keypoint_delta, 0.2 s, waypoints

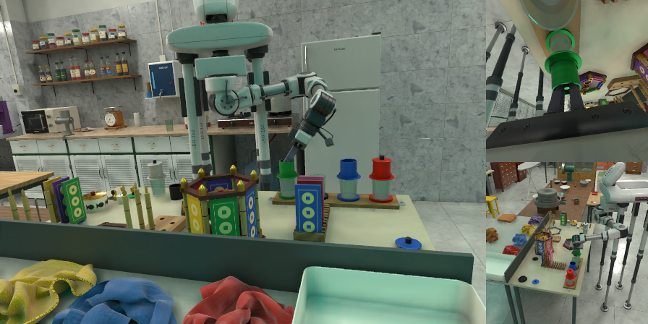R 131 274 1094, -54 83 12, -21 0 -98, 11. Base. Camera 416, -2 24 97, 100 8 0

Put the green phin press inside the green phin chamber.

R500501500503500515497500485 B500500500
